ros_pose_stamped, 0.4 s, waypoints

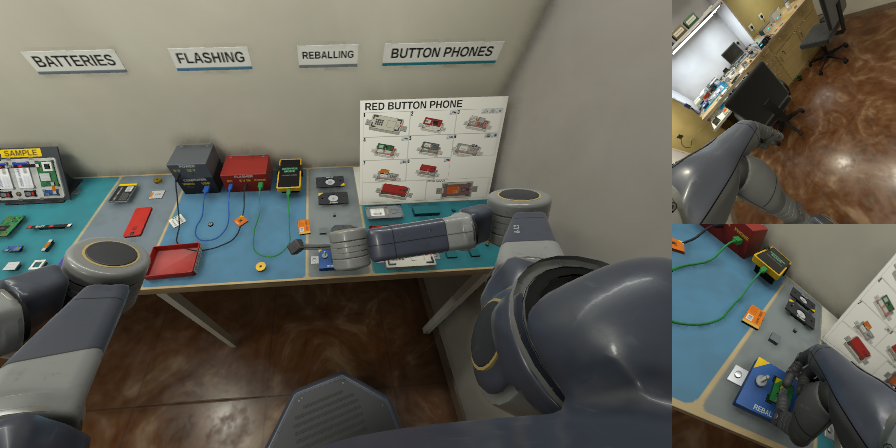R 430 -143 18, -1 1 -100, 95 -32 -1, 3, tips 17 34 106, 19 59 107, 7 45 64, -10 42 57, -22 41 52. L 114 465 252, 2 1 -100, 77 -64 1, 96, tips 15 12 123, 21 -106 124, 4 -106 125, -13 -107 122, -28 -104 102. Base. Head -19 52. Camera 104 -24 592, 59 -20 -78, -32 -95 0
right_pose: {position: {x: 0.4301, y: -0.1435, z: 0.0176}, orientation: {x: -0.814, y: -0.581, z: -0.001, w: 0.006}}
right_gripper: {position: 0.0029}
right_thumb: {thumb_x: 0.0173, thumb_y: 0.0337, thumb_z: 0.1061}
right_index: {index_x: 0.0187, index_y: 0.0587, index_z: 0.1067}
right_middle: {middle_x: 0.0065, middle_y: 0.0446, middle_z: 0.0644}
right_ring: {ring_x: -0.0104, ring_y: 0.0416, ring_z: 0.0573}
right_little: {little_x: -0.0217, little_y: 0.0413, little_z: 0.0520}
left_pose: {position: {x: 0.1138, y: 0.4647, z: 0.2515}, orientation: {x: -0.904, y: -0.427, z: -0.011, w: 0.000}}
left_gripper: {position: 0.0960}
left_thumb: {thumb_x: 0.0150, thumb_y: 0.0120, thumb_z: 0.1231}
left_index: {index_x: 0.0211, index_y: -0.1057, index_z: 0.1242}
left_middle: {middle_x: 0.0040, middle_y: -0.1062, middle_z: 0.1253}
left_ring: {ring_x: -0.0125, ring_y: -0.1069, ring_z: 0.1215}
left_little: {little_x: -0.0281, little_y: -0.1044, little_z: 0.1022}
base: {forward: 0.0000, left: 0.0000, turn_left: 0.000}
head: {pan: -0.329, tilt: 0.900}

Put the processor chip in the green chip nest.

right_pose: {position: {x: 0.4296, y: -0.1440, z: 0.0161}, orientation: {x: -0.814, y: -0.581, z: 0.000, w: 0.006}}
right_gripper: {position: 0.0077}
right_thumb: {thumb_x: 0.0173, thumb_y: 0.0296, thumb_z: 0.1072}
right_index: {index_x: 0.0186, index_y: 0.0616, index_z: 0.1068}
right_middle: {middle_x: 0.0065, middle_y: 0.0446, middle_z: 0.0643}
right_ring: {ring_x: -0.0102, ring_y: 0.0414, ring_z: 0.0574}
right_little: {little_x: -0.0213, little_y: 0.0413, little_z: 0.0518}
left_pose: {position: {x: 0.1140, y: 0.4646, z: 0.2517}, orientation: {x: -0.904, y: -0.427, z: -0.011, w: 0.000}}
base: {forward: -0.0001, left: -0.0001, turn_left: 0.000}
head: {pan: -0.327, tilt: 0.901}
